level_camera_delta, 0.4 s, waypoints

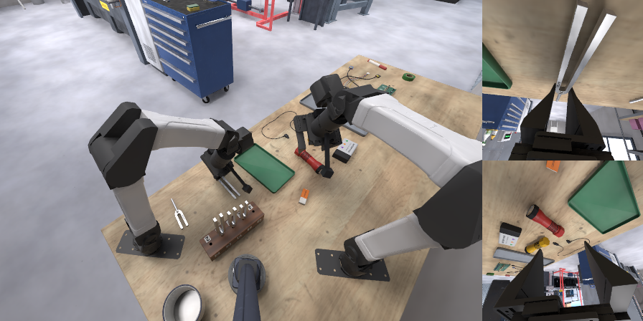R 229 483 422, -2 88 47, -99 4 -11, 75. L -78 614 403, -32 89 33, -76 -3 -65, 24. Camera 1459, 0 79 62, 100 0 0

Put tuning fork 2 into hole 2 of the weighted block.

R500500500500500500500 L502421498495500493490
